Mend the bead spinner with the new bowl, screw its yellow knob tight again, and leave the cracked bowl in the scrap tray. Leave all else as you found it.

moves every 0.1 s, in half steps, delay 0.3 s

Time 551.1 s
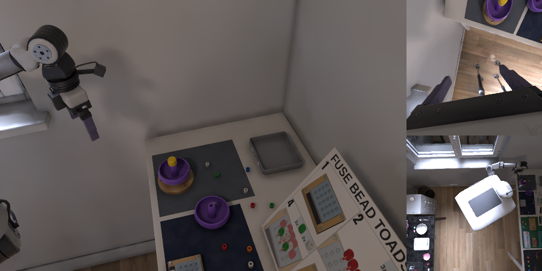C543 R412634403500600500564500424110e328608397

hold
B502500495
B506500482
B512500464
B518500448
B522501437
B524501432
B523500433
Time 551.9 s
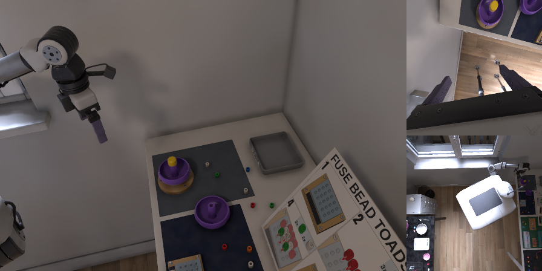C543 R425634398500600500558500418110e340608400

B520500441
B516500454
B510500471
hold
hold
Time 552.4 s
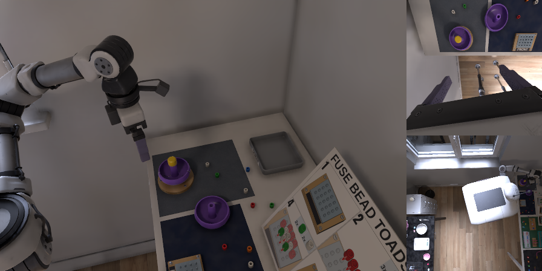C543 R454634382500600500539500408110e372608402

hold
hold
hold
hold
R504510511500500500460
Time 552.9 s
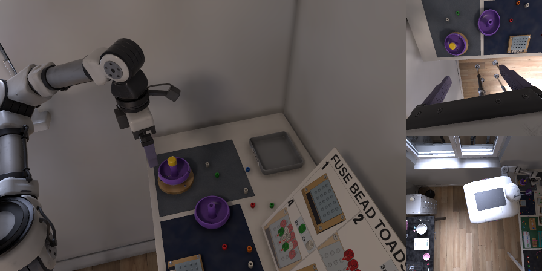C543 R456634380500600500537500407110e375608402

R507520526500498500460
R514536545500498500460
R517546560500496500500
R522556571500496500460e497516506
R523560573500496500460e492500499
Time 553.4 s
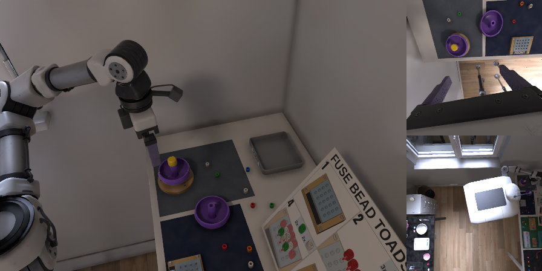C543 R458638385500600500538500407106e375611403

R520562569500496500469e496506501
R516560556
R512550535
R505536515502500498500
R501520504
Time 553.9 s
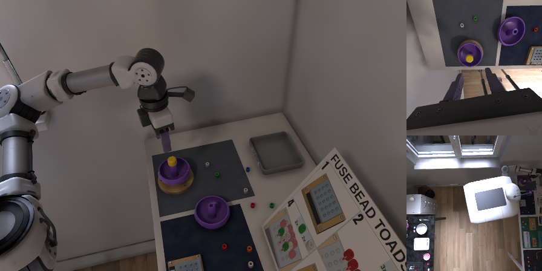C543 R463653402500600499541499409046e375616405

R500510502
R500504500
hold
hold
hold
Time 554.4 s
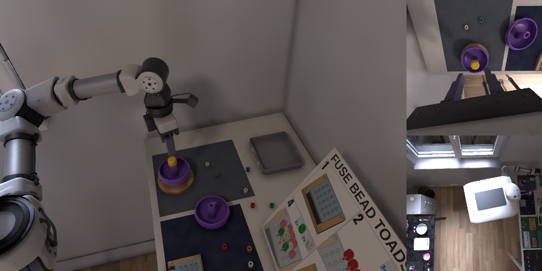C543 R464658404500600500541500409046e375619405

R500512500500494500490
R502524498500486500500
R502540498500478500500
R505548497500474500500
R502552498500472500500
R502548498500474500500
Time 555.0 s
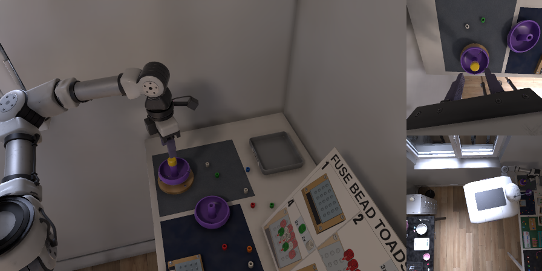C543 R464663404500600500548500413037e374620406

R500538500500480500500
R500528500500484500496
R500516500500480500500
R500506500500476500500
R500500500500482500500
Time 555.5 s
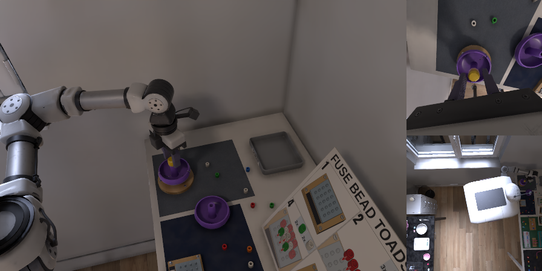C543 R464673403500600500565500424032e374623406

hold
hold
R500498500500500500468
hold
hold
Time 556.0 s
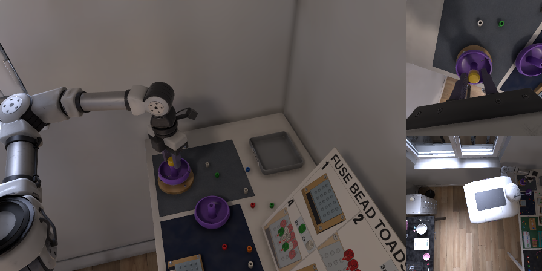C543 R464674403500600500574500432032e374623406

hold
hold
hold
hold
hold
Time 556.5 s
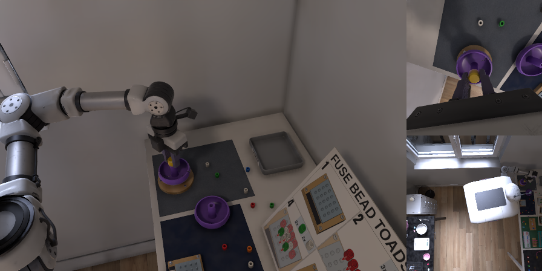C543 R464674403500600500574500432025e374622406

R502500500500478500500
R502500498500452500500
R502500498500420500500e498470491
R502500498500398500500
R502500498500384500500
R502500498500382500500e499480494
R502500498500382500500e500494498
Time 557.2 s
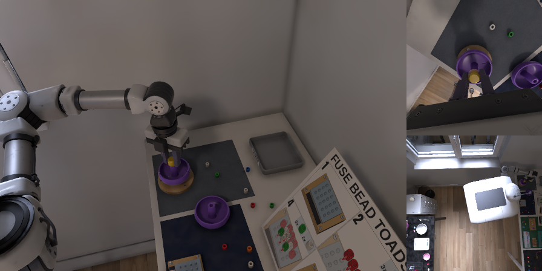C543 R464674403500600500597500474025e374617405

R502500498500382500500e500496498
R502500498500382500500e500506502
R502500498500382500500
R502498498500380500500e502498500
R502498498500380500500e502498500
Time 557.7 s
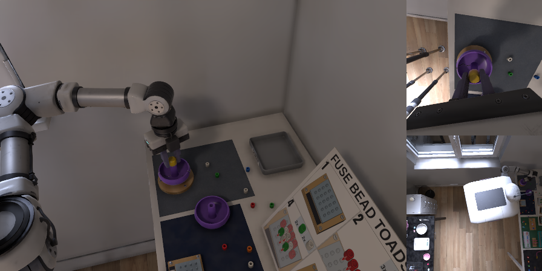C543 R464674403500600500573500569025e373615404

R502498498500382500500e502498500
R502498498500382500500e502504502
R502498498500382500500
R502498498500382500500e502508502
R502498498500382500500e500502500
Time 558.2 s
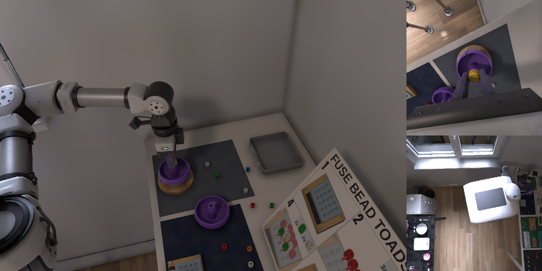C543 R464674403500600500480500598025e373614404

R502498498500380500500e500496498
R502498498500380498500e500494498
R502498498500382500500e500492498
R502498498500382500500e499508504
R502498498500382500500e502500500
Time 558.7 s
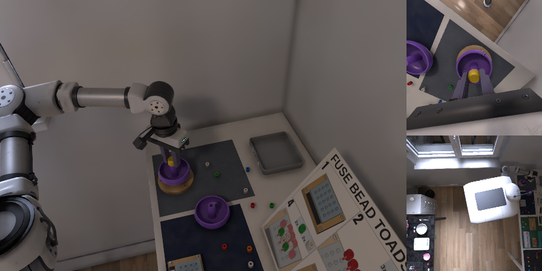C543 R464674403500600500406500534025e373614403

R502498498500382500500e502504502
R502498498500382500500e502500500
R502496498500390500500
R502496498500404500500
R502496498500438500500
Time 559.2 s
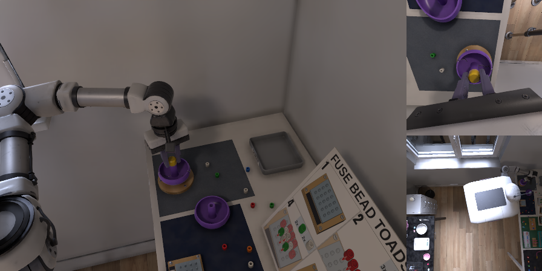C543 R464674403500600500422500438025e373615404

hold
hold
hold
R500500500
hold
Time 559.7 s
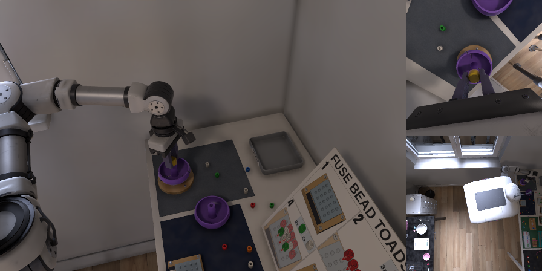C543 R464674403500600500457500410025e373611402

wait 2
R502498498500500500510
R502498498500508500507
R502498498500538500500
R502498498500574500500
R502498498498600500500
R500500500498612500500
R498500502500618500500
R498500500500618500500e504542513
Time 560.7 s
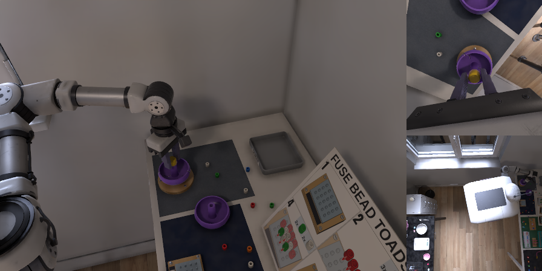C543 R464673403500600500430500429032e373614404

R500500500500618500500
R500502500500618500500
R500500500500618500500
R500500500500618500500
R500500500500618500500
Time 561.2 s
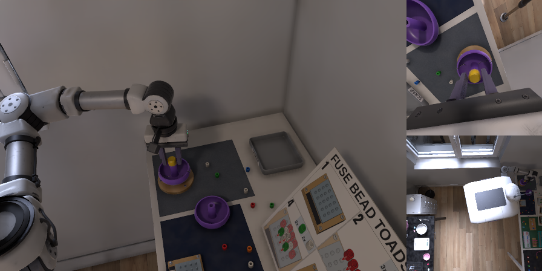C543 R464673403500600500403500522032e374624407

R500502500500618500500e500500500
R500502500500618500500
R500500502500618500500
R500500500500618500500e498496500
R500500500500618500500e498488498
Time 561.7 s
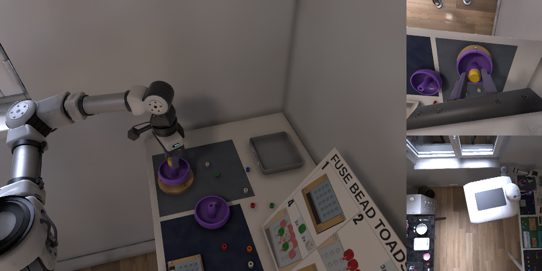C543 R464674403500600500469500595032e375628408

R498500500500618500500
R500502500498620500500e496500499
R502500500500620500500e498490498
R500498500500618500500
R500500500500618500500e502502500
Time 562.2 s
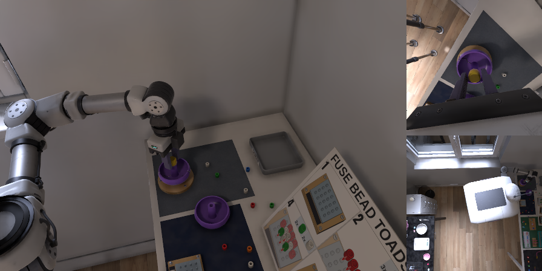C543 R464674403500600500565500576032e374629408

R500502500500618500500e496498499
R500500500500618500500
R500500500500618500500e502510502
R500502500500618500500e500492498
R500500500500616500500
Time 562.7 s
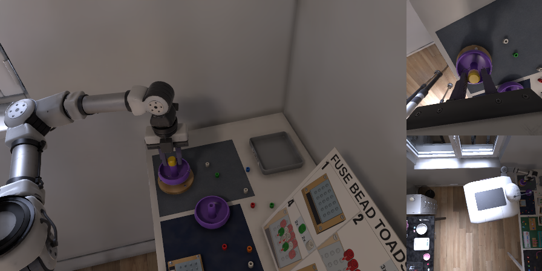C543 R464674403500600500599500483032e374629408

R500498500500610500500
R500500500500596500488
R500502500500560500500
R500500500500518500500
R500500500500466500500
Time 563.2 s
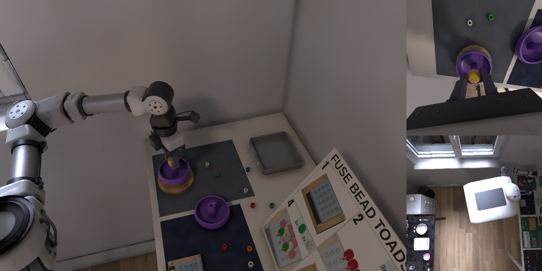C543 R464674403500600500540500408032e375631408

R500500500500426500500e495476495
R500500500500398500500
R500498500500386500500
R500498500500382500492
R500498498500380500500
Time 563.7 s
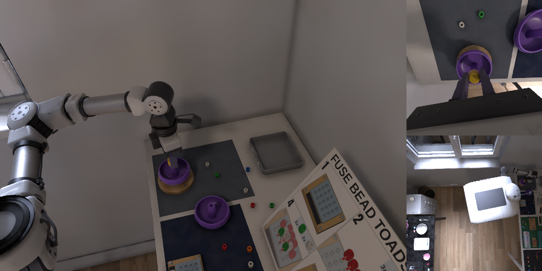C543 R464674403501600500554500416025e374628408

R500498498500380500500
R500498498500380500500
R502498498500382500500
R502498498500382500500e501456486
R502498498500380500500e502470490
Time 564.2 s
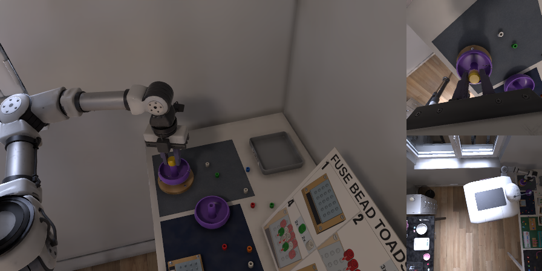C543 R464674404501600500600499503025e373620405

R502498498500380500500e503490496
R502496498498382500500e502496498
R502496498498382500500e502504502
R502496498500380500500
R502496498500380500500e501508504
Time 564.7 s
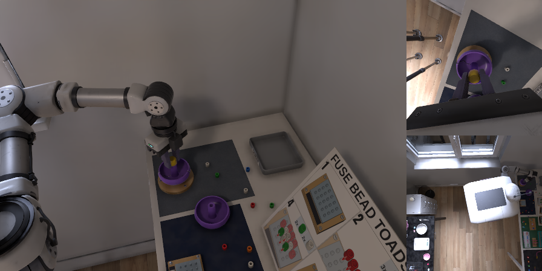C543 R464674404500600500549500587025e373614403

R502496498500380500500
R502496498500382500500e499510504
R502496498500382498500e500502500
R502496498500380498500e500502500
R502496498500380500500e500502502
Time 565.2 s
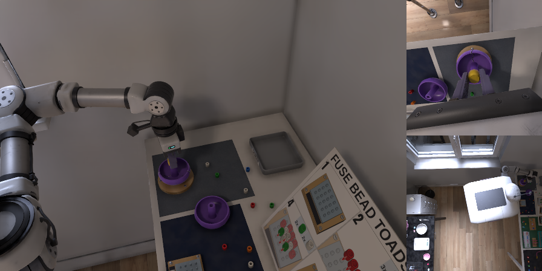C543 R464674403500600500449500586025e373614404

R502496500500380500500
R502496500500382498500e500506502
R502494500502382500500e500500500
R502494498500382500500e500496498
R502494498500382500500e500500500
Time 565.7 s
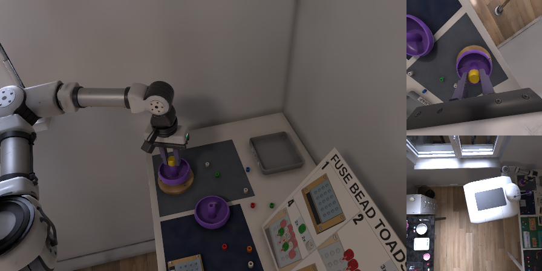C543 R464674403500600500400500500025e373614404

R502494500500388500500
R502494500500402500500
R502494500502438500500
hold
hold
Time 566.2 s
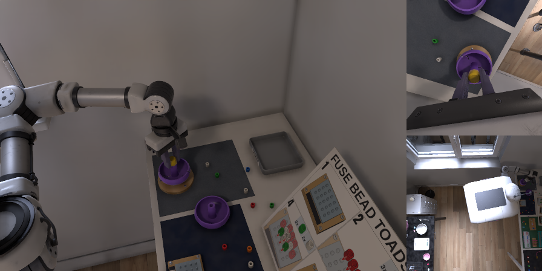C543 R464674403500600500445500416025e373612403

hold
R500500500500500500500
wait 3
R500498500500502500510
R502496498500510500507
R502494498500540498500
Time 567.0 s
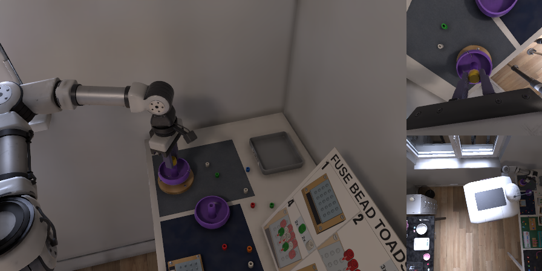C543 R464674403500600500462500407025e374611402

R500496500500574500500
R498500502500600500500
R500502500500614500500
R500502500500618500500
R500502500500620500500e503546515
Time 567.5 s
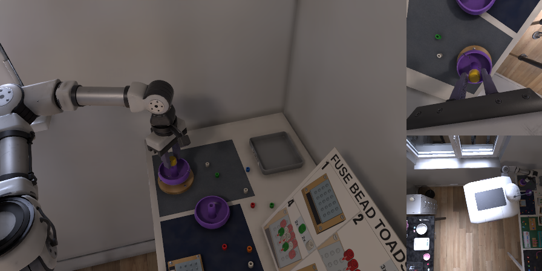C543 R464673403500600500426500433032e373615404

R500500500500620500500
R500500500500620500500
R500500500500618500500
R500502500500618500500
R500502500500618500500e502512502
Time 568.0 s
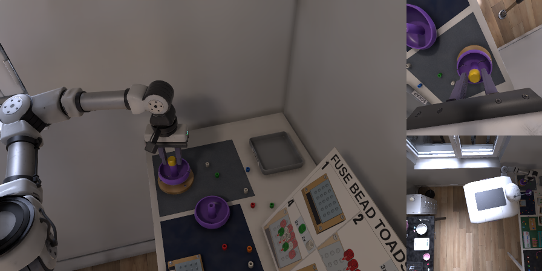C543 R464673403500600500404500529032e374625407

R500500500500620500500e498498500
R500500500500620500500
R500500500500620500500e500500500
R500502500500618500500e498492498
R500500500500618500500
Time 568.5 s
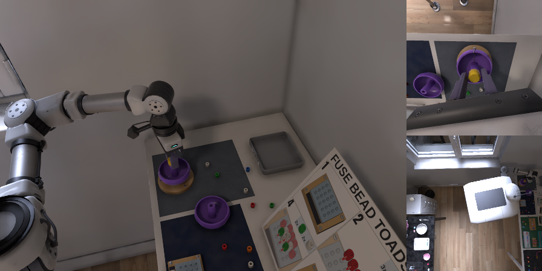C543 R464673403500600500476500597032e375628408

R500500500500620500500e502510502
R500500500500620500500e502494498
R500500500500620500500
R500500500500618500500e502502500
R500502500500618500500e500494498
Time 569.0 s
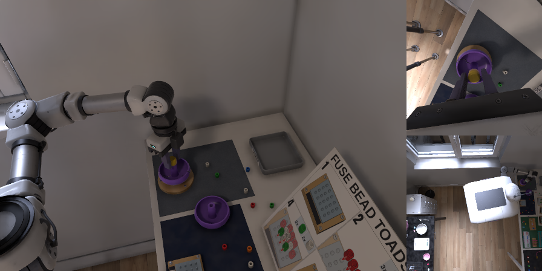C543 R464673403500600500572500570032e374628408

R500500500500620500500
R498500500500620500500
R500500500500620500500e498498500
R500502500500618502500e500486498
R500498500500618502500
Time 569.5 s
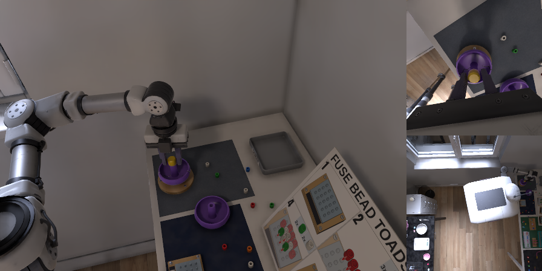C543 R464673403501600500597499474032e374630408

R500500500500610500500
R500502500500596500487
R500500500500560500500
R500500500500518500500
R500500500500466500500
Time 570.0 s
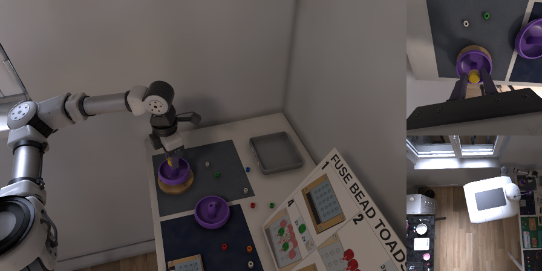C543 R464674403500600500533500406032e375632408

R500500500500426500500
R500500500500398500500
R500498500500386500500
R500498500500382500493
R500498498500380500500
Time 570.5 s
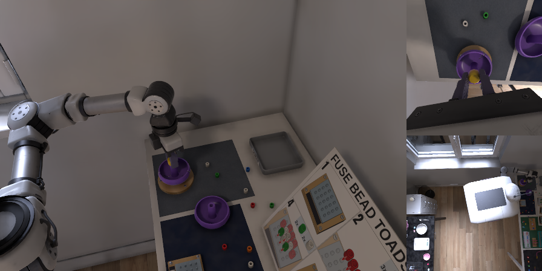C543 R464674403500600500562500421025e375630408

R500498498500380500500
R500498498500382500500e498456487
R502498498500382500500
R502498498500382500500
R502498498500380500500
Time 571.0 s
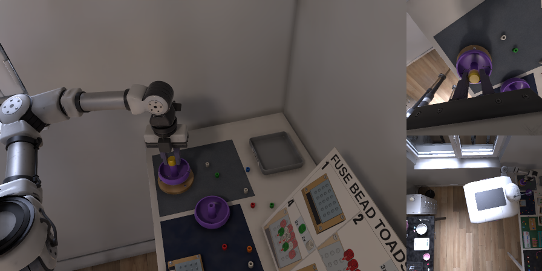C543 R464674403500600500599500513025e373621406

R502496498500380500500e501486496
R502496498500380500500e502494498
R502496498500382500500e502504502
R502496498500382500500e502500500
R502496498500382500500e504494499
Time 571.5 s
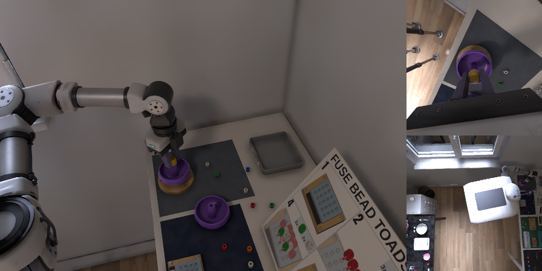C543 R464674404500600500539500592025e373614404

R502496498500380500500e502504502
R502496498500380500500
R502496498500380500500e502506502
R502496498500382500500e500498500
R502496498500382500500e500504502
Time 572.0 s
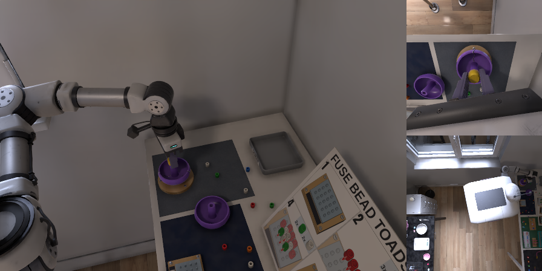C543 R464674403500600500441500581025e373614403

R502496498500380500500e500498500
R502496498500380500500e498498500
R502494498500380500500e500504502
R502494498500382500500
R502494498500382500500e500494498
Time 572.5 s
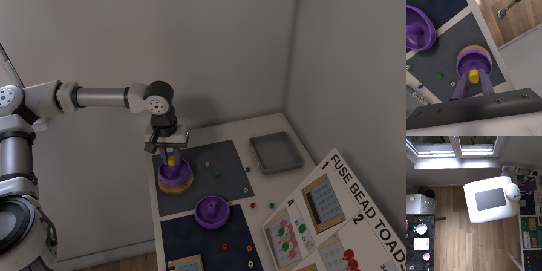C543 R464674403500600500401500490025e373614403

R502494500500390500500e500500500
R502494498500404500500
R502494498500440500500
R502494498500474500500
hold
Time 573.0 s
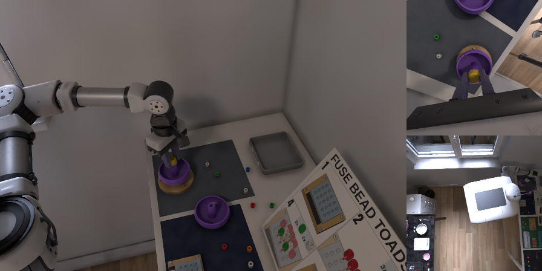C543 R464673403500600500452500412025e373613403

hold
R500500500500500500500
hold
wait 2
R500500500500500500500
hold
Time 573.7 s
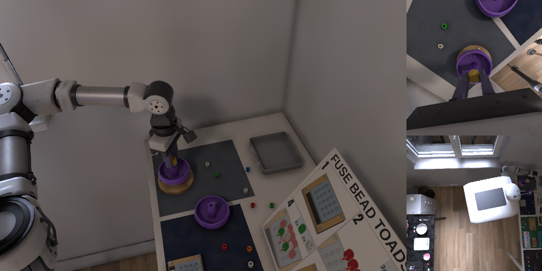C543 R464673403500600500463500407025e373612402

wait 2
R500500500500500500510
R500498500500502500507
R502494498500510500500
R502494498500542500500
R500496500500576500500
R500500502500600500500
R500502500500612500500
R500500500500618500500
R500500500500620500500e506542513
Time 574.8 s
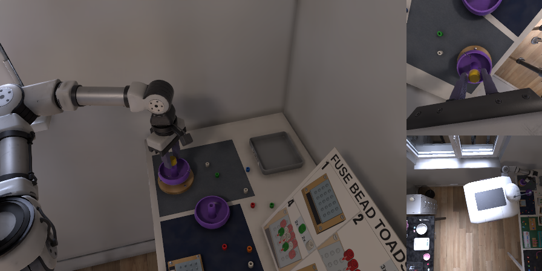C543 R464673403500600500433500426032e373616404

R500502500500620500500
R500502500500620500500
R498502500500618500500
R498500500500618500500
R500500500500620500500e500500500
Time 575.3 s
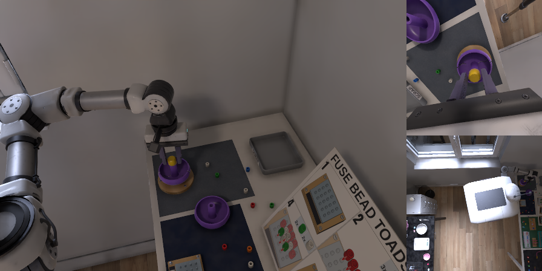C543 R464673403500600500402500519032e374625407

R500500500500620500500
R500500500500618500500e502500500
R500502500500618500500e500492498
R500500500500620500500
R500500500500620500500
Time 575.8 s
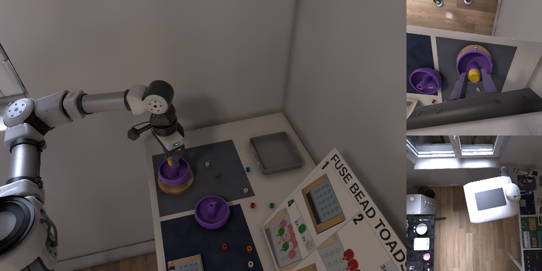C543 R464673403500600500466500594032e374628408

R500500500500620500500e500500500
R500502500500618500500e498492498
R500500500500618500500
R500500500500620500500e498498500
R500500500500620500500e500492498
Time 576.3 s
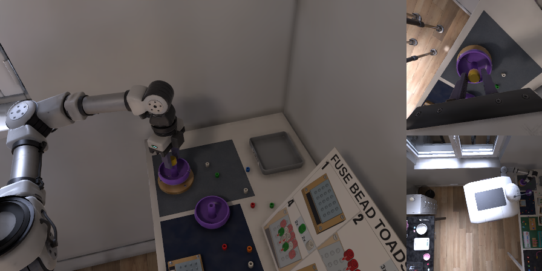C543 R464673403500600500564500577032e374627407

R498500500500620500500
R500502500500618500500e498500500
R502500500500618500500e502490498
R500498500500620500500
R500500500500618500500
